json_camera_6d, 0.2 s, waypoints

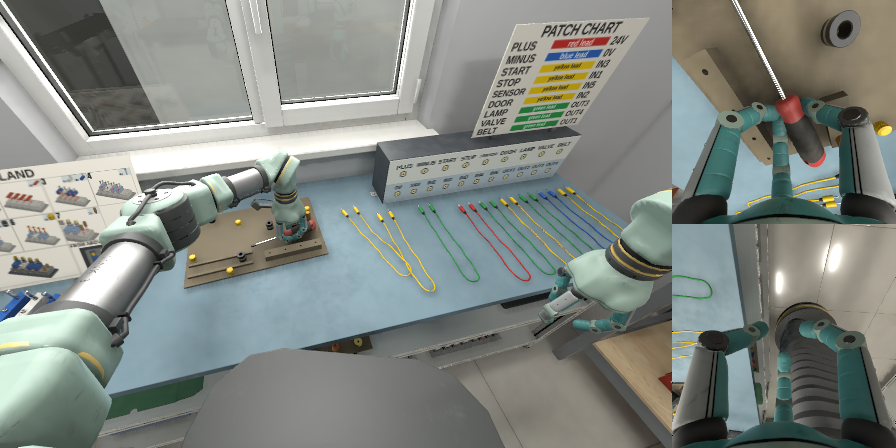R 406 158 469, 0 69 72, -23 70 -67, 42, tips 0 -29 147, 25 14 147, -25 14 146. L -133 34 795, -1 70 72, -44 -65 62, 17, tips 0 28 147, 11 -8 144, -3 -8 145. Base. Head 5 46. Camera 1393, 0 -70 -72
{"right": {"position": [0.406, 0.158, 0.469], "rotation": [0.973, 0.168, -0.161, -0.233, 0.702, -0.673], "gripper": 0.042, "thumb": [0.000, -0.029, 0.147], "index": [0.025, 0.014, 0.147], "middle": [-0.025, 0.014, 0.146]}, "left": {"position": [-0.133, 0.034, 0.795], "rotation": [-0.898, 0.306, -0.315, -0.439, -0.647, 0.624], "gripper": 0.017, "thumb": [0.000, 0.028, 0.147], "index": [0.011, -0.008, 0.144], "middle": [-0.003, -0.008, 0.145]}, "base": [0.000, 0.000, 0.000], "head": [0.082, 0.798]}

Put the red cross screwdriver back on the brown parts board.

{"right": {"position": [0.406, 0.158, 0.469], "rotation": [0.973, 0.168, -0.161, -0.233, 0.702, -0.673], "gripper": 0.042, "thumb": [0.000, -0.029, 0.147], "index": [0.025, 0.014, 0.147], "middle": [-0.025, 0.014, 0.146]}, "left": {"position": [-0.133, 0.035, 0.797], "rotation": [-0.899, 0.306, -0.315, -0.439, -0.647, 0.623], "gripper": 0.002, "thumb": [0.000, 0.021, 0.144], "index": [0.010, -0.005, 0.143], "middle": [0.001, 0.001, 0.142]}, "base": [0.000, 0.000, 0.000], "head": [0.081, 0.798]}
